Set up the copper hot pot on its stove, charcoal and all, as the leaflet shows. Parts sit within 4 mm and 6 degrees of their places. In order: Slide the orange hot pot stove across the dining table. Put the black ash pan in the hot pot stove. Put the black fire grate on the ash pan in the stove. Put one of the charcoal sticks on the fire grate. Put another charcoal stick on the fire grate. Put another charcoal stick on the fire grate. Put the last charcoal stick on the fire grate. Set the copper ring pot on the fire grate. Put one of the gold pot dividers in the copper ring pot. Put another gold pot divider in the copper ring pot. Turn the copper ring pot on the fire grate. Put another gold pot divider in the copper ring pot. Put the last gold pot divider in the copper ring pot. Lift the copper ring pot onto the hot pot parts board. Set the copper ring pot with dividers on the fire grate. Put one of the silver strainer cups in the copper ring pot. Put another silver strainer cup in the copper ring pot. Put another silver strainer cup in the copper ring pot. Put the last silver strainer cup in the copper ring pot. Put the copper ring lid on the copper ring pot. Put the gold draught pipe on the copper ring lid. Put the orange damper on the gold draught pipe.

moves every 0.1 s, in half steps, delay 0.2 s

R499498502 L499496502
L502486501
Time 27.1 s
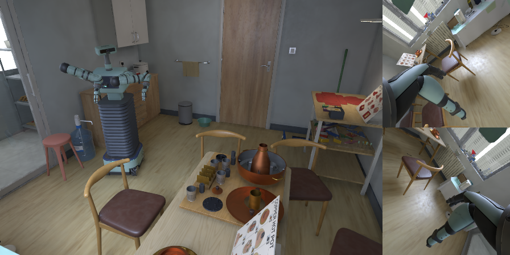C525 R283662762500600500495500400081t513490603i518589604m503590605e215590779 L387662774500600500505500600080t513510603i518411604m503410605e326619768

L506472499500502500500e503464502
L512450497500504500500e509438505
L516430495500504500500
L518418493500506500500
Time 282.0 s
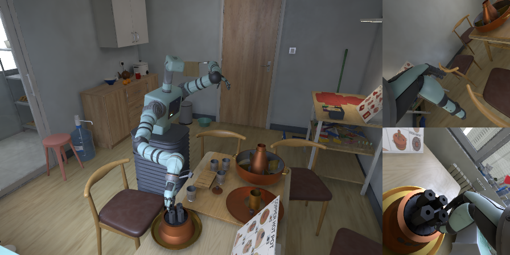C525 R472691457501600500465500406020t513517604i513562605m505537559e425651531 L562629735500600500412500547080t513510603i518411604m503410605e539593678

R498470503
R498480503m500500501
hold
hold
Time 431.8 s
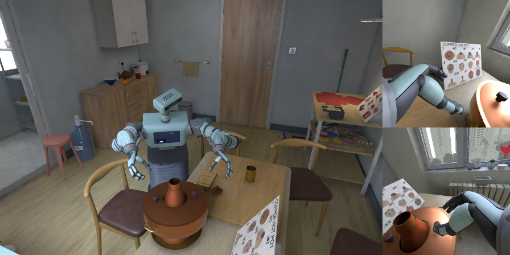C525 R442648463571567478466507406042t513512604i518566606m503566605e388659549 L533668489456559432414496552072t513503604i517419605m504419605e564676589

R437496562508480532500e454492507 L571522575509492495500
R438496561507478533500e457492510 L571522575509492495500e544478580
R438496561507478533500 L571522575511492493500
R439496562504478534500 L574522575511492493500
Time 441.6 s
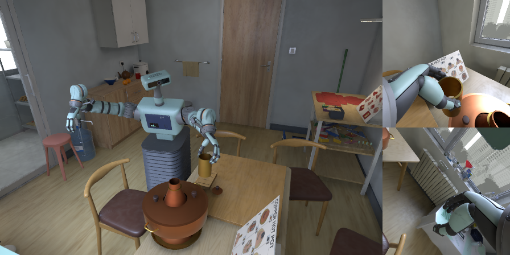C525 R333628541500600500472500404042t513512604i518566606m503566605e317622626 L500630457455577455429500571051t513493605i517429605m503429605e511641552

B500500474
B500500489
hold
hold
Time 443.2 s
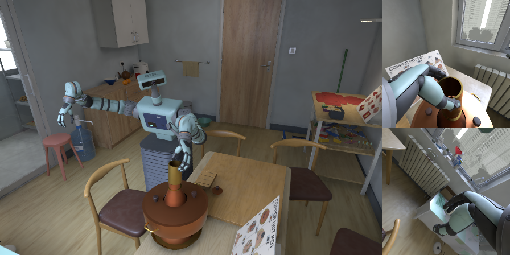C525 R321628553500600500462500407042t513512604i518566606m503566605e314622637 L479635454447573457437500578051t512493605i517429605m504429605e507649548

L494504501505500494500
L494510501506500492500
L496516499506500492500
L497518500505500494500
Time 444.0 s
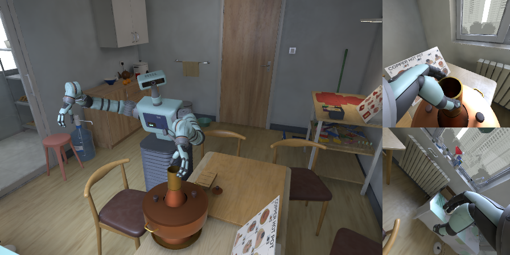C525 R321628553500600500462500407042t513512604i518566606m503566605e314622637 L478641452452578461437500578051t512493605i518429605m504429605e504649547

hold
Lt501489500i500507500m500504500
Lt500496500i500502500m500501500
Lt500501500i500499500m500499500
Lt500501500i500499500m500499500
Lt500502500i500498500m500498500
Lt500502500i500498500m500497500
Lt500506500i500494500m500494500
Lt500507500i500492500m500492500
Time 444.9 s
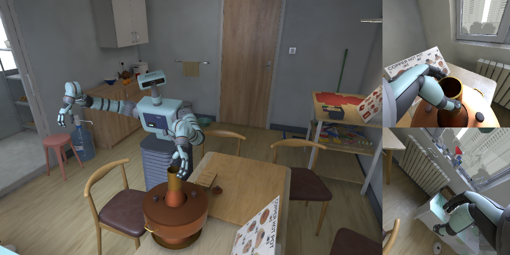C525 R321628553500600500462500407042t513512604i518566606m503566605e314622637 L478641453452578461437500578058t512496605i518426605m503425606e504649547

hold
hold
hold
hold
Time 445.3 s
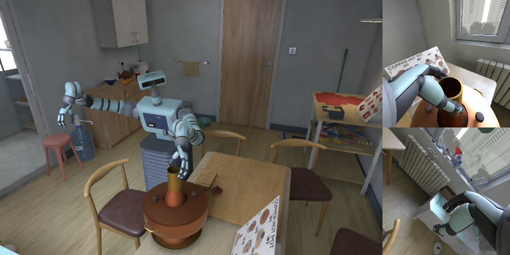C525 R321628553500600500462500407042t513512604i518566606m503566605e314622637 L478641453452578461437500578072t512503605i518419605m503418606e504649547

L502494504
L502478504
L499464504
L499458504
L499462504
L499476504
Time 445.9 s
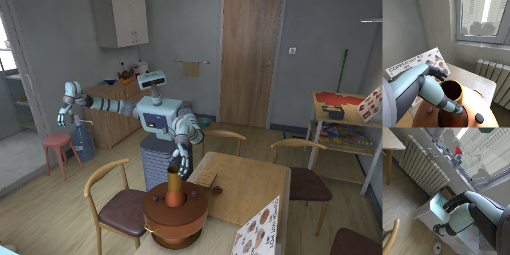C525 R321628553500600500462500407042t513512604i518566606m503566605e314622637 L478635453452578461437500578072t512503605i518419605m503418606e502644547

hold
hold
hold
L502496504
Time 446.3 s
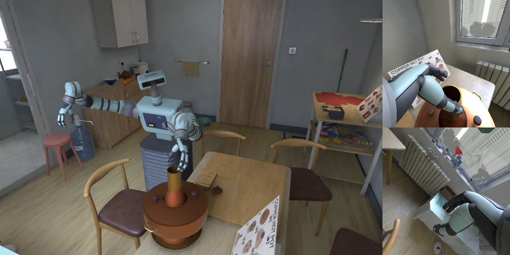C525 R321628553500600500462500407042t513512604i518566606m503566605e314622637 L478633453452578461437500578072t512503605i518419605m503418606e501642547

hold
L501496506
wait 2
L502482507t500498500i500503500m500502500
L507468511t500492500i500509500m500508500
L517476523501496498500t500489500i500512500m500511500
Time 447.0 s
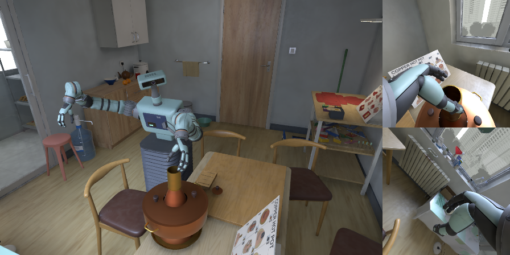C525 R321628553500600500462500407042t513512604i518566606m503566605e314622637 L478631453452578461437500578071t512502605i518419605m503419606e501642547

L528492539501490498500t500489500i500512500m500512500
L541520552501486498500t500489500i500511500m500512500
L552544560501486498500t500491500i500505500m500505500
L555560563503486500500t500497500i500504500m500505500e574572529
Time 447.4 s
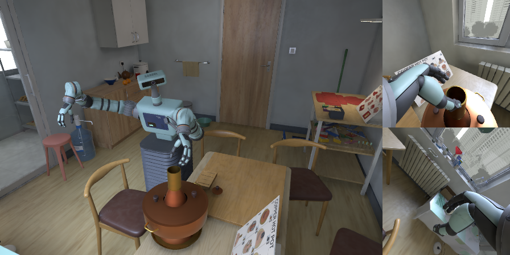C525 R320628553500600500462500407042t513512604i518566606m503566605e314622637 L484631460455579458432500573044t512490605i518434605m503432606e507646548

L552568563503486500500t500497500e574564535
L551570562503486500500i500503499m500502499
L549570561503486500500t501493499i500505499m500504499
L549570561504484498500t500499500i500499500m500501500
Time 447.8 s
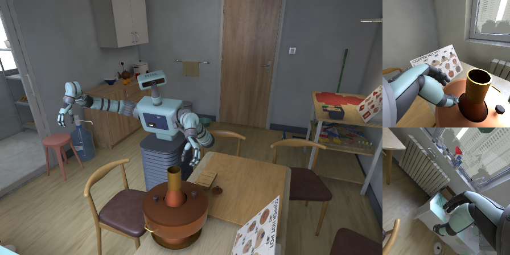C525 R321628553500600500462500407042t513512604i518566606m503566605e314623637 L496645473460579453424501565035t512485605i518438605m504437605e524662556

L550572559504484498500i500498501
L550572559504486498500m500498500
L549572561504486501500m500499500
L549570561504486501500
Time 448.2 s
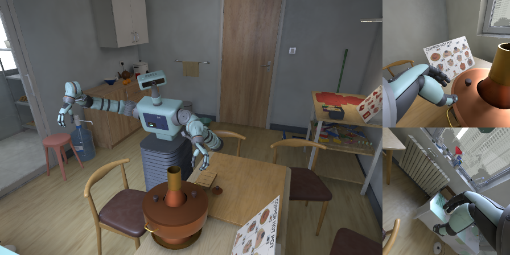C525 R321628553500600500462500407042t513512604i518566606m503566605e314622637 L507661486467580450417501556033t513483605i518437606m504438605e538672569

L550572559504486498500
L550572559504484498500
L549572561503484500500
L549572561503484500500
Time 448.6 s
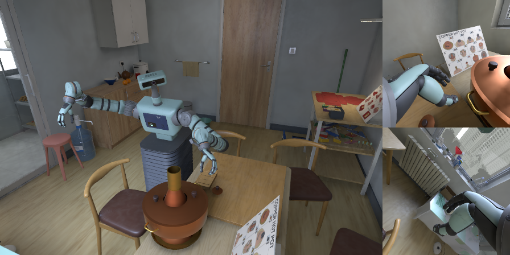C525 R321628553500600500462500407042t513512604i518566606m503566605e314623637 L517675497471581448413500548034t512484605i518437606m504437605e546683584

L549572558504484498500
L544572552504486498500
L535572543501488498500
L521558529
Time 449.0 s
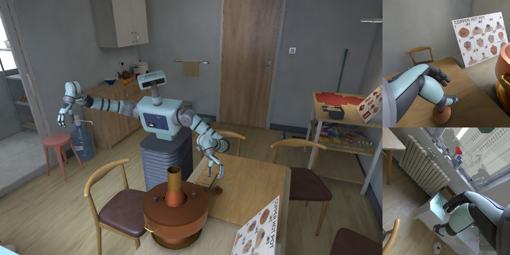C525 R321628553500600500462500407042t513512604i518566606m503566605e314623636 L529693510478582446407500537034t512484605i518437606m504437605e550692600

L509542515
L504522505
hold
hold
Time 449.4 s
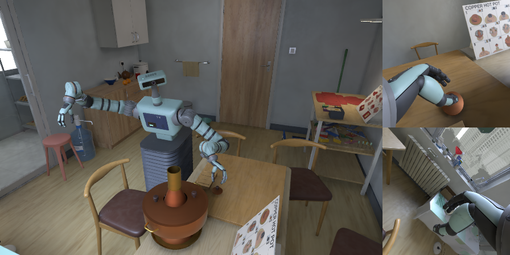C525 R321628553500600500462500407042t513512604i518566606m503566605e314623636 L532703514480582446406500535034t512484605i518437606m504437605e550696608

L500496503
hold
hold
L499496502
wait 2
L500498500
hold
L499496502
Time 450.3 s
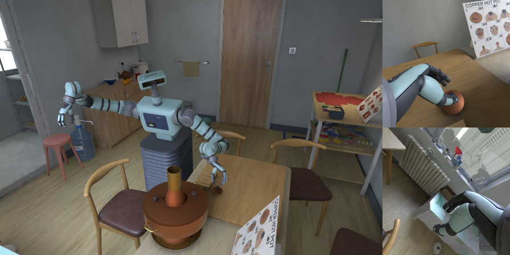C525 R321628553500600500462500407042t513512604i518566606m503566605e314623636 L532704514480582446406500534034t512484605i518437606m504437605e550696608

L499504502
L499520502
L500530503502500501500
L500530503
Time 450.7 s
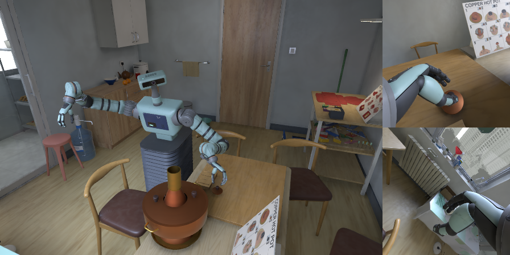C525 R321628553500600500462500407042t513512604i518566606m503566605e314623636 L532705513481582446406500534034t512484605i518437606m504437605e549697608

L499520502
hold
hold
L500496503
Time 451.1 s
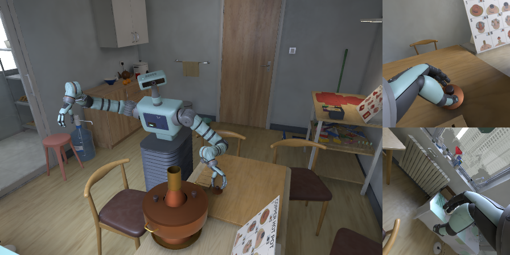C525 R321628553500600500462500407042t513512604i518566606m503566605e314623636 L531711513480582447406500534034t512484605i518437606m504437605e548698610

hold
Lt500494500i500506500m500505500
hold
Lt500494500i500506500m500505500
Lt500495500i500506500m500505500
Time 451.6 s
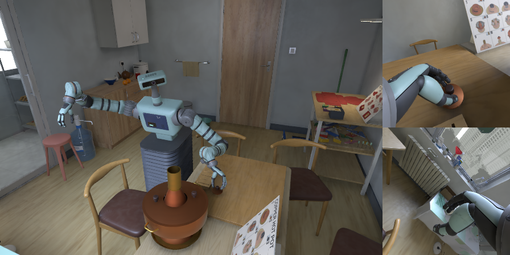C525 R321628553500600500462500407042t513512604i518566606m503566605e314623636 L531711514480582447406500534024t513479605i518442606m504442605e548698610

Lt500495500i500506500m500505500
Lt500495500i500507500m500505500
Lt500495500i500507500m500505500
Lt500497499i500503499m500501500
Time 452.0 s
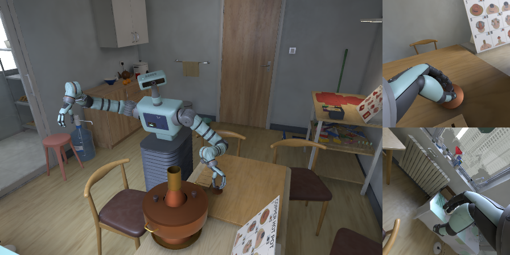C525 R321628553500600500462500407042t513512604i518566606m503566605e314623636 L531711514480582447406500534015t513475605i518448606m504447606e548698610

Lt501493498i499505498m500501499
Lt501490496i499506497m500502498
Lt501490497
Lt501490497i500507498m500504499
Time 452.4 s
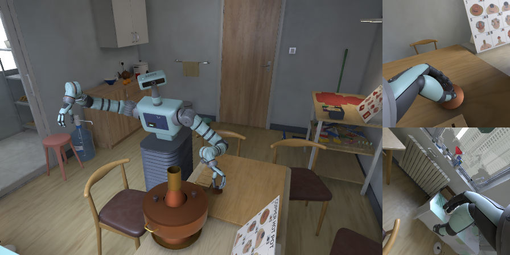C525 R321628553500600500462500407042t513512604i518566606m503566605e314623636 L531711513480582447406500534014t513474604i518449606m503447605e549698610

hold
hold
L500476503
L499452502
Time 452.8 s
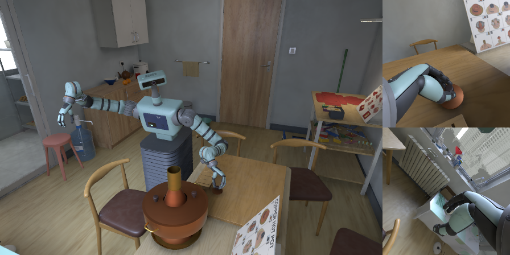C525 R321628553500600500462500407042t513512604i518566606m503566605e314623636 L531711514480582447406500534013t513474604i518449606m503447605e548698610

L494428498e504480465
L491410493500502500500e504470452
L480408477500506500500e497466435
L467412461500510500500e492462423
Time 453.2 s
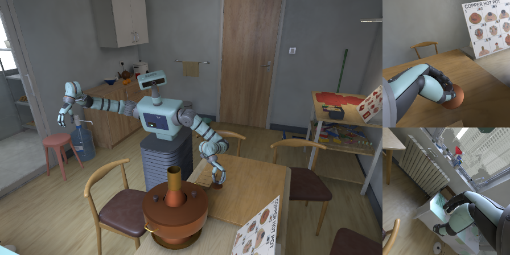C525 R321628553500600500462500407042t513512604i518566606m503566605e314622637 L530694512479582447407499536013t513474604i518449606m503447605e549694604

L458418453500512500500e488456417
L454418449498514499500
L451418449498514499500
L451416449499514502500
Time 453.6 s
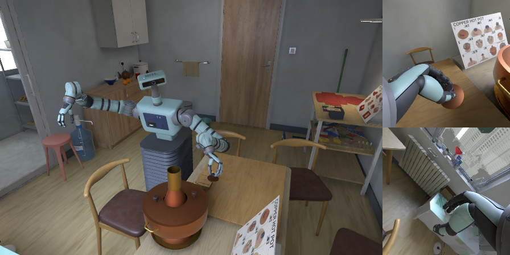C525 R321628553500600500462500407042t513512604i518566606m503566605e314623636 L520677501475582449410500544013t513474604i518449606m503447605e547685586

L452418450499514502500
L452420450497514500500
L454420449497516500500
L452418448497516500500
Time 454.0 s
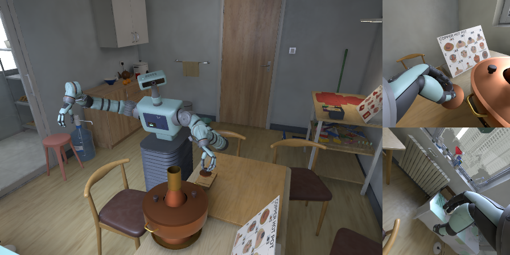C525 R321628553500600500462500407042t513512604i518566606m503566605e314622637 L511662490470582452415500552013t513474604i518449606m503447605e541671571

L452418448497514500500
L451420449499514502500
L451420449497514500500
L451420449497514500500
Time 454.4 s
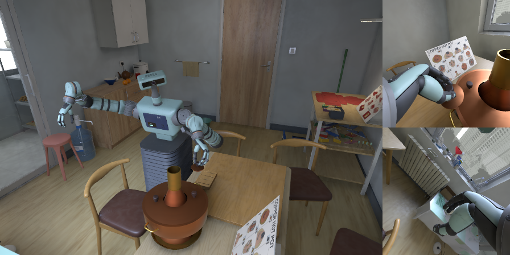C525 R321628553500600500462500407042t513512604i518566606m503566605e314622637 L499643477464583456422499562013t513474604i518449606m503447605e529659558

L449422448497516500500
L446426446497516500500
L441438439497516500500
L439452438496516499500
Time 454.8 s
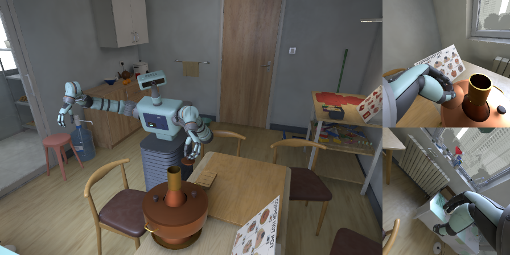C525 R321628553500600500462500407042t513512604i518566606m503566605e314622637 L490629466460583460428499570013t513474604i518449606m503447605e512644550

L449476448496514499500
L462498461496512499500
L477516477
L489526491
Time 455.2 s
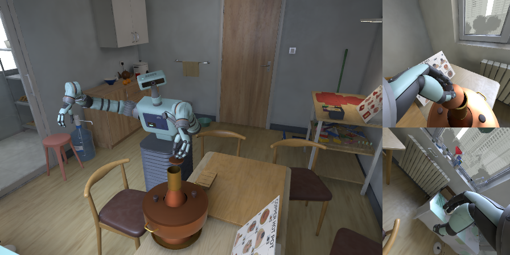C525 R320628553500600500462500407042t513512604i518566606m503566605e314622637 L478623453456582465437499578013t513474604i518449606m503447605e497630548

L496520499
hold
hold
hold
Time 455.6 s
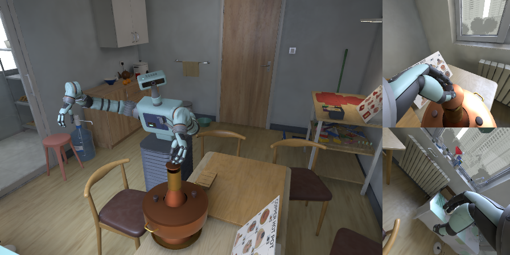C525 R321628553500600500462500407042t513512604i518566606m503566605e314622637 L477627452456582464437500578013t513474604i518449606m503447605e497633547

hold
hold
L501498506
hold
hold
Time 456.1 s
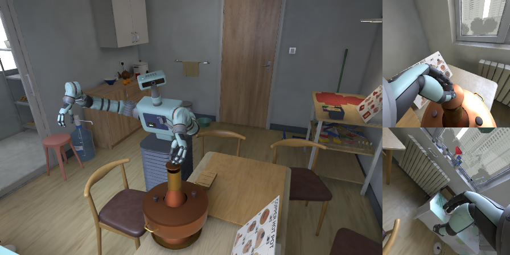C525 R321628553500600500462500407042t513512604i518566606m503566605e314622637 L477627452456582464437500578013t513474604i518449606m503447605e497634547

L501508506501500496500
L501518506505500491500
L502520504503500492500
L501518506
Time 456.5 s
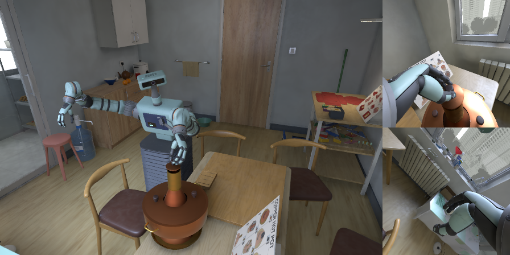C525 R321628553500600500462500407042t513512604i518566606m503566605e314622637 L477630453459584465437501578013t513474604i518449606m503447605e497635547

L501510506
hold
hold
hold
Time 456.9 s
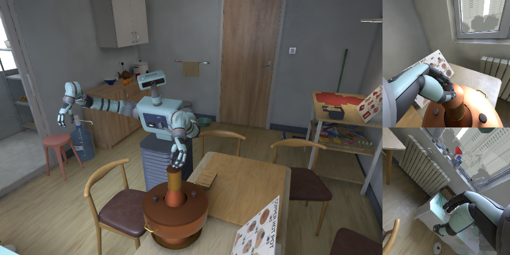C525 R321628553500600500462500407042t513512604i518566606m503566605e314622637 L478632453460585465437502578013t513474604i518449606m503447605e498637547

Lt500493499i499505499m500503499
Lt500498500i500502500m500501500
Lt500501500i500499500m500499500
hold
Lt500502500i500498500m500498500
Lt500502500i500497500m500497500
Lt500506500i500493500m500494500
Lt500510500i500488500m500490500
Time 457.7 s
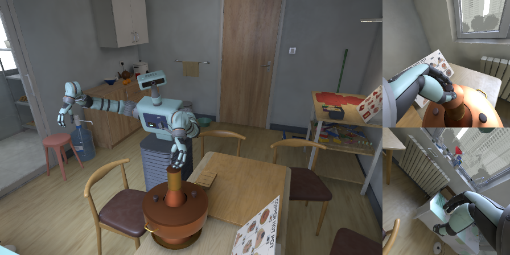C525 R321628553500600500462500407042t513512604i518566606m503566605e314622637 L477632453460585465437502578018t513477605i518447606m503445606e498637547

Lt500508500i500490500
Li499494499
hold
hold
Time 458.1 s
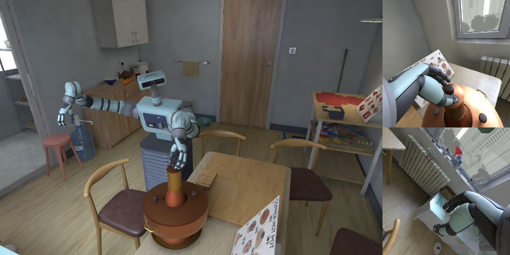C525 R321628553500600500462500407042t513512604i518566606m503566605e314622637 L477632453460585465437502578037t513486605i518435606m503435606e498637547

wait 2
L501494506
L501480506
L501464508
L500460526
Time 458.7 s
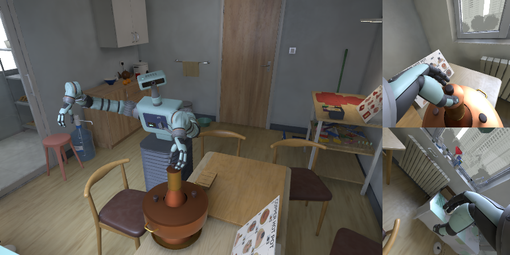C525 R321628553500600500462500407042t513512604i518566606m503566605e314622637 L478632453460585465437502578038t513486605i517435605m503435606e497636547

L501464544
L507470563
L509478580
L509490590e542542505
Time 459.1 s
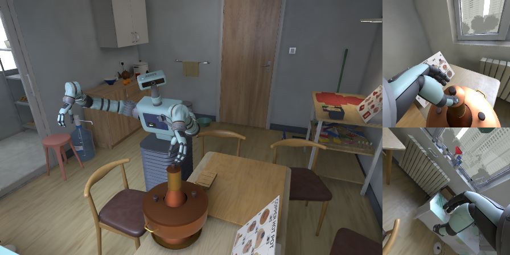C525 R321628553500600500462500407042t513512604i518566606m503566605e314622637 L478623461460585465437502577038t513486605i517435605m503435606e500637547

L509498596e544542509
L510502599e547532511
L508502597e570506524
L508502597e598474543
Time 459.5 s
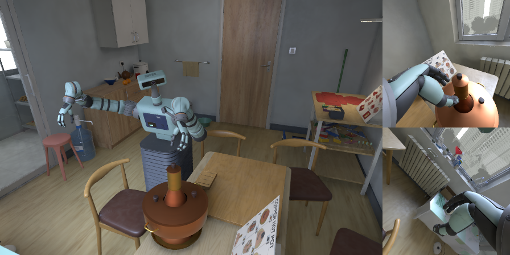C525 R321628553500600500462500407042t513512604i518566606m503566605e314622637 L480623481460584464437503577038t513486605i517435605m503435606e512646549

L510502599e600450557
L509504596e586446562
L509502590e570450560
L505506572
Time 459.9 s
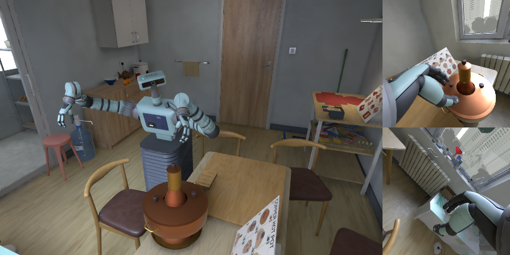C525 R321628553500600500462500407042t513512604i518566606m503566605e314622637 L481623499460584463436503577038t513486605i517435605m503435606e533638561

L504502551
L502502527
hold
hold
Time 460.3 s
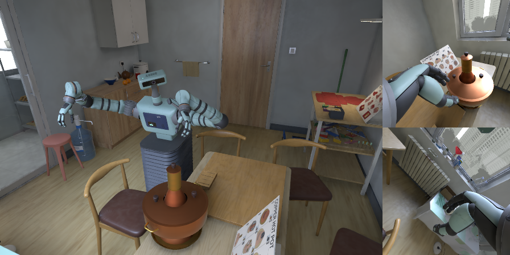C525 R321628553500600500462500407042t513512604i518566606m503566605e314622637 L482625512460584464437503577038t513486605i517435605m503435606e541632570

hold
hold
hold
L502494501
hold
